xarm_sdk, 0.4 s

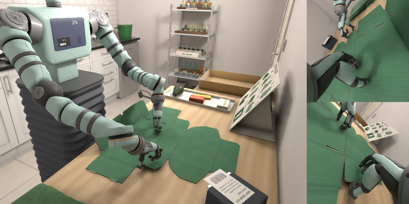R 580 -177 11, 6 10 -99, 47 88 12, 31, tips 11 9 91, 13 68 92, 5 36 63. L 489 50 16, -3 4 -100, -59 81 5, 40, tips 13 -13 104, 17 -65 105, 3 -64 105. Base. Camera 855 -722 528, -41 82 -41, 89 45 2
right.set_servo_cartesian([579.9, -176.9, 11.2, 173.1, 0.4, 151.8])
right.set_gripper_position(322)
right.move_thumb(11.0, 8.9, 91.4)
right.move_index(13.2, 67.7, 91.7)
right.move_middle(5.0, 36.5, 62.7)
left.set_servo_cartesian([489.0, 49.7, 16.1, 176.9, -0.2, -143.9])
left.set_gripper_position(420)
left.move_thumb(12.9, -12.5, 104.4)
left.move_index(17.2, -65.4, 105.1)
left.move_middle(3.5, -64.4, 105.0)
base.move(0.0, 0.0, 0.0)

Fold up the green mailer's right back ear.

right.set_servo_cartesian([579.7, -159.2, 44.8, 172.9, 0.3, 151.7])
right.set_gripper_position(291)
right.move_thumb(14.8, 11.9, 90.5)
right.move_index(13.5, 67.7, 91.0)
right.move_middle(5.0, 36.5, 62.8)
left.set_servo_cartesian([487.7, 51.3, 9.3, 175.9, -0.2, -143.9])
left.set_gripper_position(452)
left.move_thumb(12.9, -12.4, 104.5)
left.move_index(19.2, -69.6, 106.1)
left.move_middle(3.5, -67.2, 105.9)
base.move(0.0, 0.1, 0.0)
